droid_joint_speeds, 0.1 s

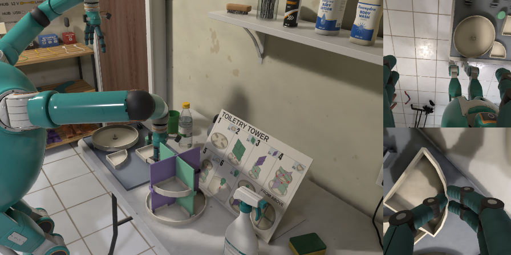R joints 105 69 -101 100 -87 62 7, 508 -262 787, 1 -1 -100, -71 -71 0, 0, tips 0 -7 145, 12 6 147, -12 6 146. L joints 126 65 -63 90 -67 115 -30, 473 186 1163, 0 0 -100, 0 -100 0, 126, tips 0 75 145, 12 -74 147, -12 -74 147. Torso joints 421. Base. Camera -109 -1228 1571, 55 69 -48, 79 -61 2

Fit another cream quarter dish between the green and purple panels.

[0.12, 0.08, 0.07, 0.06, 0.10, 0.16, -0.02, 1.00, 0.000, 0.000, 0.000, 0.000, 0.000, 0.000, 0.000, 0.002, 0.009, 0.00, -0.01, 0.00, -0.01, 0.00, 0.00, -0.01, 0.00, 0.000, 0.000, 0.000, 0.000, 0.000, 0.000, 0.000, 0.000, 0.000, 0.000, 0.000, 0.000, 0.00]
